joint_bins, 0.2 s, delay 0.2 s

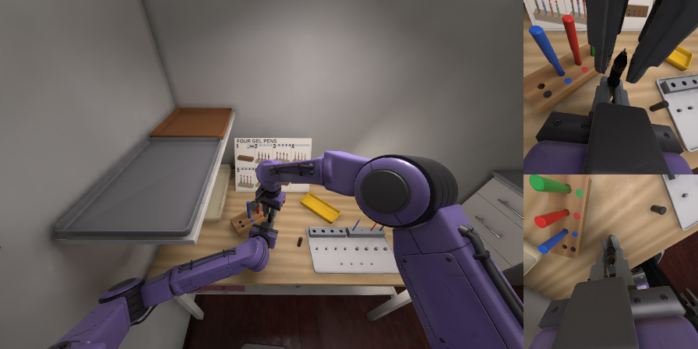R joints 125 -12 30 73 -5 -64 82, 544 4 941, 0 -1 -100, -41 -91 0, 19. L joints 35 27 111 108 -32 75 -135, 546 3 871, 84 -21 -50, -24 -97 0, 11. Torso joints 768. Base. Camera 135 6 1493, 76 5 -65, 7 -100 0

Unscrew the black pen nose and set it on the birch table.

128 128 128 128 128 128 128 52 128 128 128 128 128 128 128 1 128 128 128 128
